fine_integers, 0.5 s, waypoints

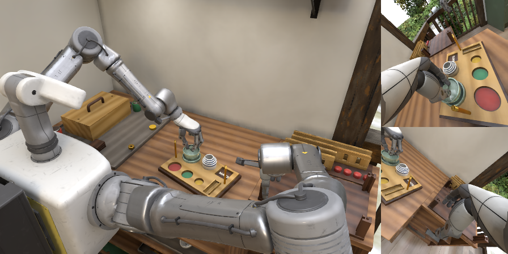R 446 -442 176, 0 0 -100, 100 9 0, 70, tips 12 8 134, 25 94 136, 6 94 135, -11 94 131. L 601 -78 85, 1 -2 -100, -25 97 -2, 9, tips 16 -37 134, 25 -61 136, 7 -64 135, -11 -47 60. Base. Camera -247 -572 866, 71 41 -57, 49 -87 -2
44640,-44228,17600,21142,23220,29,6969,1161,794,13388,2465,9413,13572,643,9354,13534,-1125,9421,13132,60096,-7791,8539,-3904,31143,-388,870,1642,-3740,13378,2543,-6051,13552,687,-6409,13485,-1065,-4679,6021,0,0,0

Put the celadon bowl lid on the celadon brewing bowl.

44658,-44234,17581,21141,23220,27,6985,1136,740,13380,2463,9409,13575,645,9337,13531,-1129,9444,13133,60100,-7787,8520,-3906,31139,-370,936,1644,-3733,13445,2541,-6144,13550,687,-6508,13480,-1064,-4687,6023,-17,10,-1
